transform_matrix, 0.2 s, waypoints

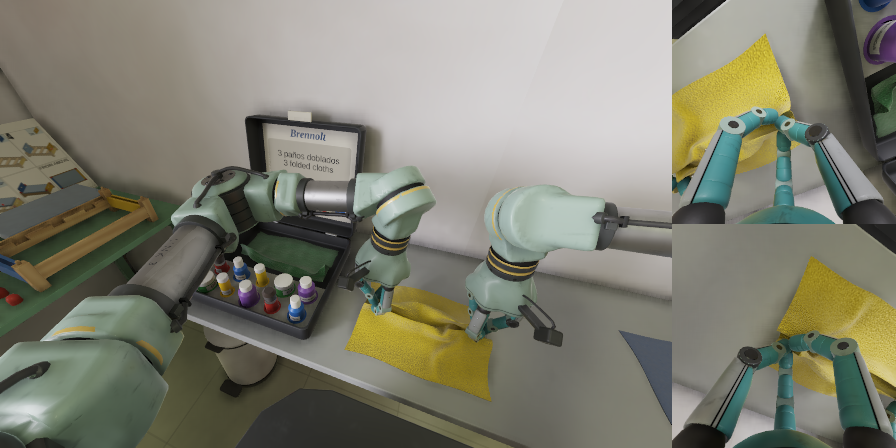R 443 -129 55, 0 -9 -100, 5 99 -9, 5, tips 0 2 145, 12 8 140, -12 9 149. L 437 72 55, 0 9 -100, -2 100 9, 8, tips 0 -4 145, 13 -9 147, -14 -9 141. Base. Head 20 36. Camera 108 30 477, 76 28 -59, 34 -94 0
right matrix: -0.999 0.046 -0.003 0.443 0.046 0.995 -0.094 -0.129 -0.002 -0.094 -0.996 0.055; gripper: 0.005; thumb: 0.000 0.002 0.145; index: 0.012 0.008 0.140; middle: -0.012 0.009 0.149
left matrix: -1.000 -0.017 0.002 0.437 -0.017 0.996 0.087 0.072 -0.004 0.087 -0.996 0.055; gripper: 0.008; thumb: 0.000 -0.004 0.145; index: 0.013 -0.009 0.147; middle: -0.014 -0.009 0.141
base: 0.000 0.000 0.000
head: 0.349 0.629

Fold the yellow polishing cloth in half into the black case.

right matrix: -0.999 0.036 -0.007 0.443 0.037 0.996 -0.085 -0.128 0.004 -0.085 -0.996 0.070; gripper: 0.016; thumb: 0.000 0.017 0.136; index: 0.013 0.008 0.140; middle: 0.015 -0.009 0.130
left matrix: -1.000 -0.012 0.003 0.438 -0.011 0.996 0.083 0.071 -0.004 0.083 -0.997 0.069; gripper: 0.011; thumb: 0.000 -0.017 0.136; index: -0.010 0.005 0.132; middle: -0.011 -0.006 0.139
